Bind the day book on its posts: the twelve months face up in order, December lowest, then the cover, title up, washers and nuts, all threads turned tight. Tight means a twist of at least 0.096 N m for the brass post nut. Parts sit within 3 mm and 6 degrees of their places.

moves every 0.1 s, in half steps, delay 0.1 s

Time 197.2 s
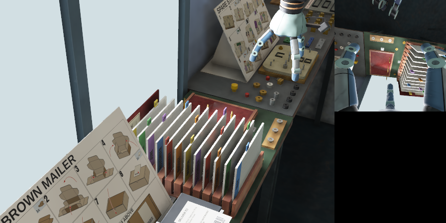C534 R578650535499600500425499434142t500418647i571541647m429541647e656555515

hold
R500492500
R499478501e501480499
R499464501e499460499
R497460503e496450498
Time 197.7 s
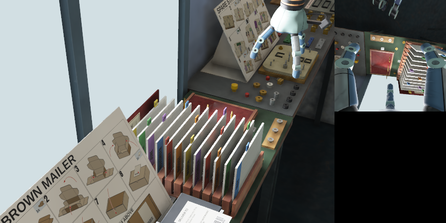C534 R578646535499600500425499434142t500418647i571541647m429541647e657554515

R499470501500500500500e494456500
R501486499500500500500e497474500
R503500497
hold
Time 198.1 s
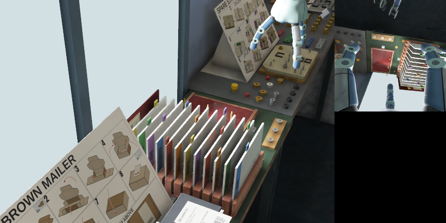C534 R578641536499600500425499434142t500418647i571541647m429541647e656545515

hold
R500498500
hold
B501503502
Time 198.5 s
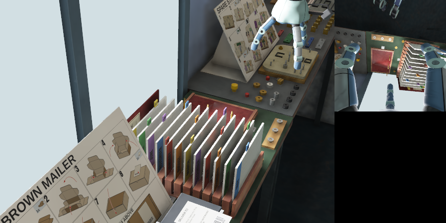C534 R578641535499600500425499434142t500418647i571541647m429541647e656545515

B504510508
B508518514
B511525520
B512529523
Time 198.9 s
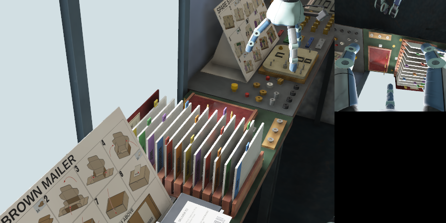C534 R572641531499600500427499431142t500418647i571541647m429541647e652545514

B512529523
B511527522
B509522518
B506515512
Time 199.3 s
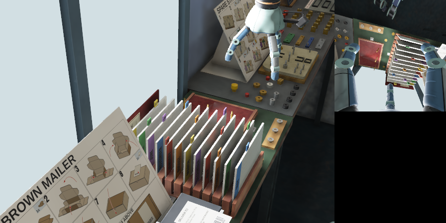C534 R558641520499600500432499427142t500418647i571541647m429541647e639545508

B503506505
hold
hold
hold
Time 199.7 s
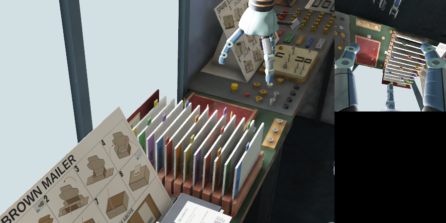C534 R555641518499600500433499426142t500418647i571541647m429541647e634545507

hold
hold
hold
R507510505497498500500t500504500i496498500m504498500
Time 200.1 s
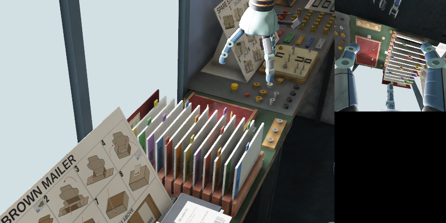C534 R555641518499600500433499426142t500418647i571541647m429541647e635545507

R514522509496496501500t500512500i490494500m510494500
R520536514491492502500i490494500m510494500
R527546519489490502500t500510499i491495499m509495499
R537560524486486502500t500506500i491495500m509495500
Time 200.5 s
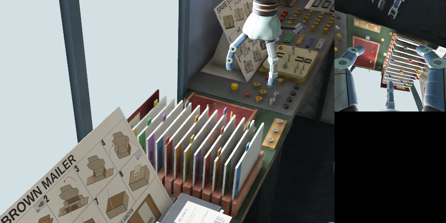C534 R559647520498600494437495423124t500429647i561535647m439535647e635545507

R544572528484484503500t500505500i490495500m510495500
R546578531483484505500t500505500i490494500m510494500
R545580530481482503500t500507500i490494500m510494500
R538588519483482502500t500508500i490494500m510494500
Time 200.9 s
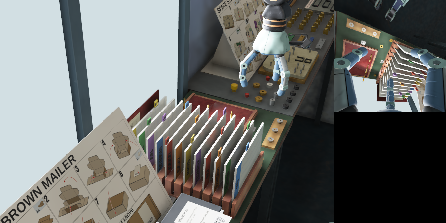C534 R568663526497598481446483417102t500437647i550529647m450529647e631546509

R527592506487486503500t500508500i490494500m510494500
R508584488491492502500t500508500i490494500m510494500
R492574470496496501500t500508500i490494500m510494500
R485560465t500509500i489494500m511494500
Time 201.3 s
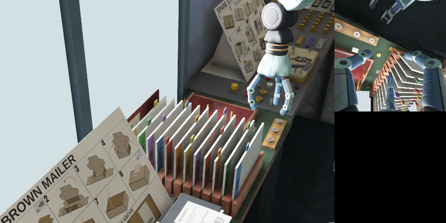C534 R572682525497596472454474415078t500447647i538522647m462522647e618550518

R486546469t500510500i489494500m511494500
R490530480t500512500i489494500m511494500
R494520487t500512500i489494500m511494500
Rt500512500i489493500m511493500
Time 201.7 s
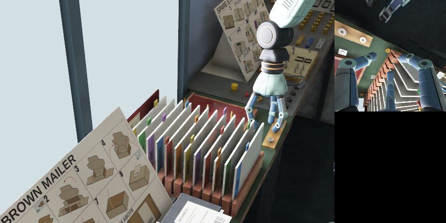C534 R569692520497596472454474415050t500459647i526515647m474515647e608555521

Rt500512500i489493500m511493500
R500500500t500512500i495497500m505497500
Rt500513499i495497499m505497499
Rt500513499
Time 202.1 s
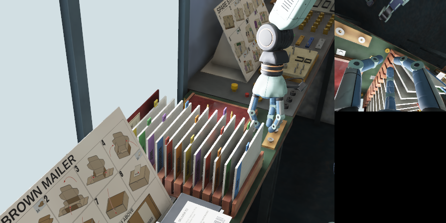C534 R569692519497596472454474415024t500475647i515509647m485509647e607555521

Rt500503498i493496497m507496497
Rt500507497i486492493m514492493
Rt500503501i500500501m500500501
R499506499t500503502i504503502
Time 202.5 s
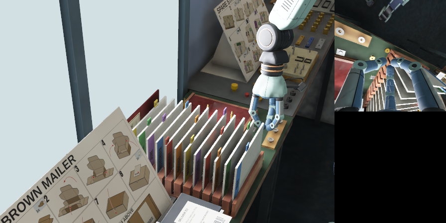C534 R569692519497596472454474415004t500484644i507503643m493503643e607555521

R497518497501502501500t500499502i507505503m493505503
R497534497501504501500t500497500i505503501m495503501
R498548494501508501500t500497500
R496558490500508503500i502501500m498501500
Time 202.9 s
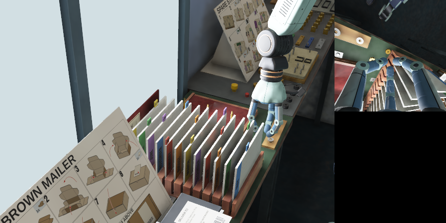C534 R568698519496596473453474416016t500484646i514508646m486508647e603557522

R496562490500508503500m499501500
R496558493501508501500
R498546494501508501500
R499534496
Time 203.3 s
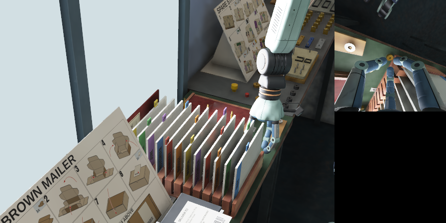C534 R567711517493596473448474419018t500482647i515509646m485509647e592566527

R500526497501502501500
R499518499
R499516499
R501510504
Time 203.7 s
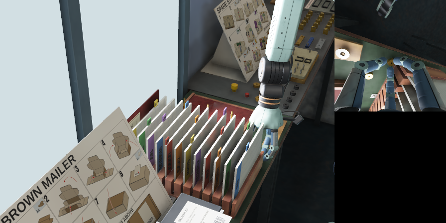C534 R567716516492596474447474420019t500482647i515509646m485509647e587570529

R505504514
R509502522
R510502526
R508500525
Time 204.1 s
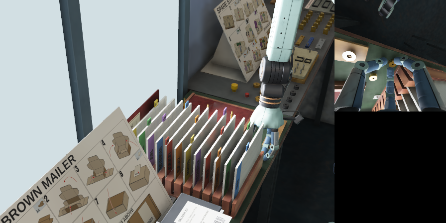C534 R568717519492596474447474420019t500484646i516509647m485509647e587572531

R507500520
R503500513t500498501
hold
Ri499499500
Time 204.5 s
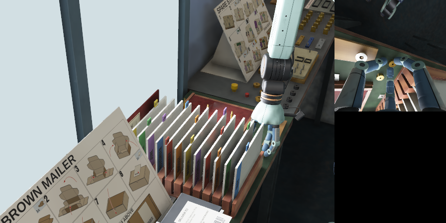C534 R570717523492596474447474420019t500483646i516509647m485509647e588572534

hold
hold
R499500501
R501488504t500498501i499500500
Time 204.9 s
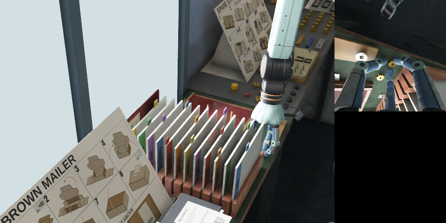C534 R569717523492596474447474420019t500483646i516509647m485509647e588571534

R502474509
R504458510t500501500
R499446514
R479440521t500507497i493496497m507496497
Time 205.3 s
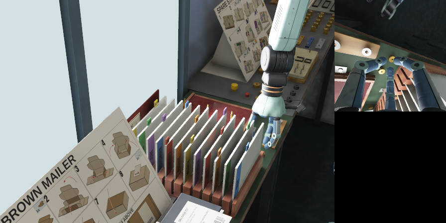C534 R570708526492596474447474420019t500482647i515509647m485509647e596565531

R454444530500498500500t500503500i498499500m503498500
R428458534503496500500t500507497i492496496m508496496
R409472535503496500500t500499501i501501501m499501501
R400478535503496500500m498501501
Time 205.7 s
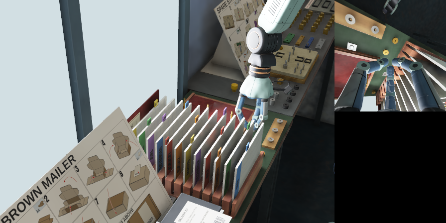C534 R555698533492597475449475418006t500488645i509506644m491506644e598562529

R400478535503496500500
R400476535503496500500
R400476535504496502500
R400476535504496502500
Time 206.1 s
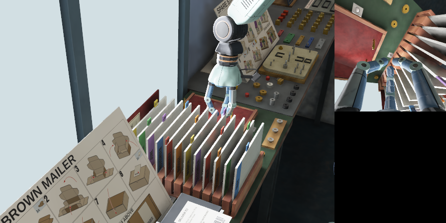C534 R536694539493597477451477416012t500485647i512507646m488507646e592567529

R399478533
R400478535503496503500
R403484535504496502500
R416512529504498502500
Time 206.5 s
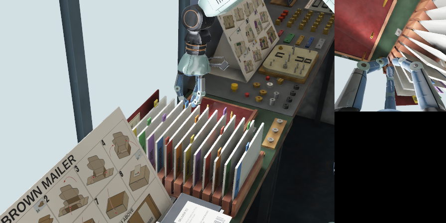C534 R514688547494598479454478414013t500485647i512507646m487507646e583575531

R433542521503498503500
R464558513
R488560505
R499546501
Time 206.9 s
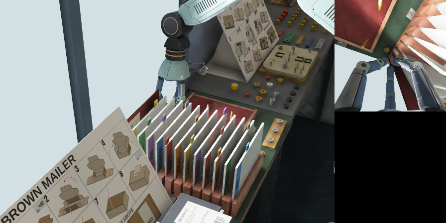C534 R502698551494598480455479413013t500485647i512507646m487507646e573588534

R501528501
R501512501
R501504499500500500500
hold
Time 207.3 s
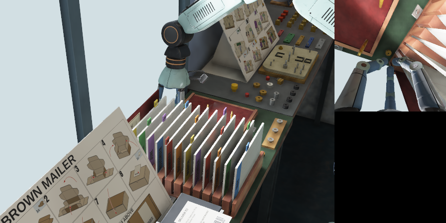C534 R502703551493598480455479413013t500485647i512507646m487507646e571592535

hold
R500514500
R500528500
R499540499
R499542499
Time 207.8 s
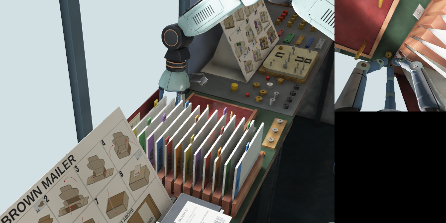C534 R502706551494598480455479413013t500485647i512507646m487507646e570594536

R500536500
R500526500
R500522500
R500516500
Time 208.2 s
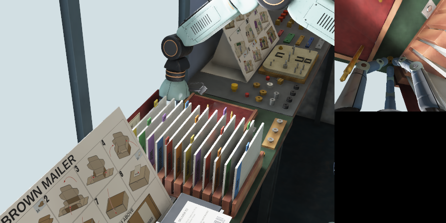C534 R502714551494598480455479413013t500485647i512507646m487507646e568598537

R509508498504500499500
R517502493511500498500
R528502489517500495500
R536502487520500493500i501499501
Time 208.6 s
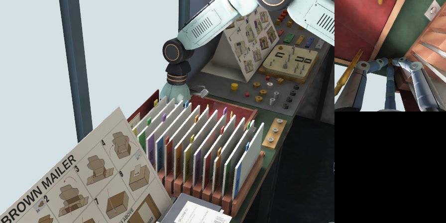C534 R504716551494599484455483412013t500485647i512508646m487508646e568597536

R541502483516500494500
R544502480510500496500i501500501m501499500
R547502477i501500500m502500500
R545502476
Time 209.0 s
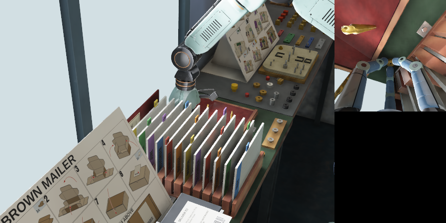C534 R512716548497600495454495411014t500485647i513507647m486507646e570590531

R544504477
R544502477
R545502476
R545502476i499500500m502501501
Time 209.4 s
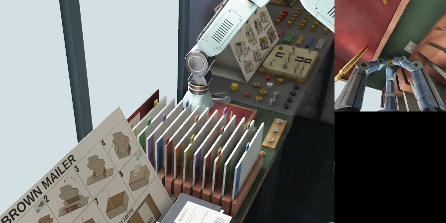C534 R522716543497600496454495411014t500485647i514507647m487507646e573585529

R547502477
R547504477
R545504476
R545504476i498500499
